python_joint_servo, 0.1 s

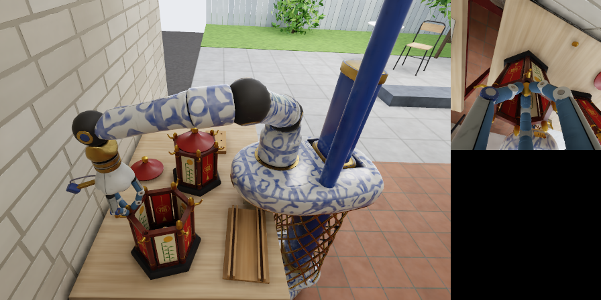R joints -55 59 -64 79 52 81 94, 548 193 221, -10 1 -99, -26 -97 2, 12, tips 0 -13 146, 13 7 146, -13 7 146. Torso joints 592. Base. Camera 387 682 765, -16 -79 -60, -99 16 4
arm.servo_j([-0.963, 1.022, -1.122, 1.375, 0.908, 1.407, 1.639])
arm.gripper.move(0.012)
arm.move_thumb(0.000, -0.013, 0.146)
arm.move_index(0.013, 0.007, 0.146)
arm.move_middle(-0.013, 0.007, 0.146)
torso.move(0.592)
base.move(0.000, 0.000, 0.000)

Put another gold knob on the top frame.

arm.servo_j([-0.961, 1.031, -1.113, 1.381, 0.915, 1.392, 1.635])
arm.gripper.move(0.000)
arm.move_thumb(0.000, -0.005, 0.142)
arm.move_index(0.003, 0.002, 0.141)
arm.move_middle(-0.002, 0.001, 0.140)
